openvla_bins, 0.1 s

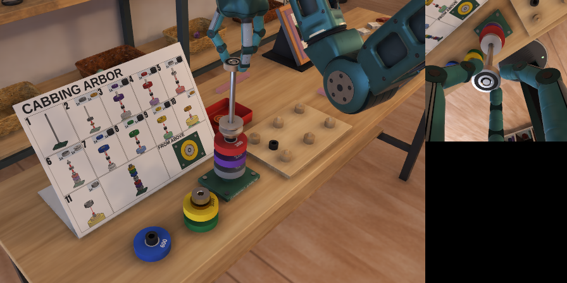R 53 -168 821, -1 80 60, 93 23 -28, 32, tips 0 -28 152, 12 7 148, -26 15 152. Base. Camera 694, 0 -79 -61

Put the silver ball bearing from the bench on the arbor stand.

128 134 133 125 125 132 29 128 128 128 128 128 128 128 128 128 128 128 128
